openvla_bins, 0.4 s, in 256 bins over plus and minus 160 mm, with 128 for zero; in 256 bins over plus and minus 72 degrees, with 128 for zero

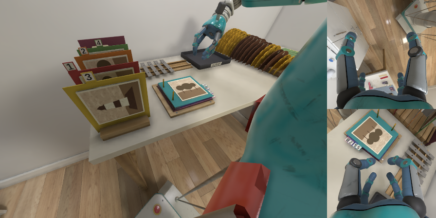R 146 -224 440, -48 85 24, -40 -45 80, 40, tips 0 -27 123, 27 0 123, 0 27 123, -27 0 123. L -519 90 -226, 0 70 71, 71 -50 50, 126, tips 0 73 123, 73 0 123, 0 -73 123, -73 0 123. Base. Head -45 46. Camera 247, 0 -70 -72

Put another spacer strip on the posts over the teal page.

89 108 145 153 114 99 81 128 128 128 128 128 128 128 128 128 128 128 128 128 128 128 128 128 128 255 128 128 128 128 128 128 128 128 128 128 128 128 128 128 128 128 128
